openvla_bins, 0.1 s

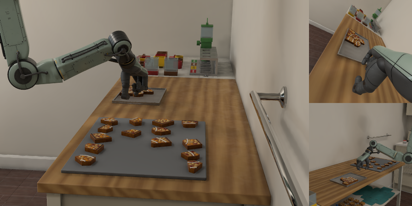R -86 -20 1853, -1 96 28, 45 -24 86, 30, tips 21 22 129, 22 90 131, 8 52 89, -14 48 79. Base. Camera 513, 1 -96 -26

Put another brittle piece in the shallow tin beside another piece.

122 134 107 128 137 131 66 128 128 128 128 128 128 128 128 128 128 128 128 128 128 128
